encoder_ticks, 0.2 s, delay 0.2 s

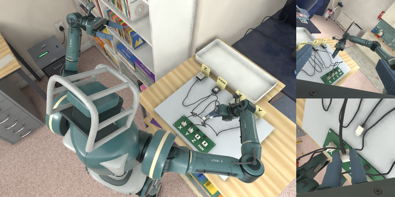R joints 62 75 -76 89 -60 73 -14, 422 -356 146, -2 58 -81, 30 -77 -56, 15. L joints 56 35 -4 94 -63 88 -11, 467 183 521, 8 -99 -12, -92 -12 37, 110. Torso joints 474. Base. Camera -134 -317 1236, 41 26 -87, 41 -91 -8
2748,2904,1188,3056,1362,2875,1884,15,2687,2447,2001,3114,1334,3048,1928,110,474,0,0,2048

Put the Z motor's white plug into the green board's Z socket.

2654,3059,1194,3103,1524,2801,1530,0,2687,2447,2002,3114,1334,3047,1929,110,474,0,0,2048
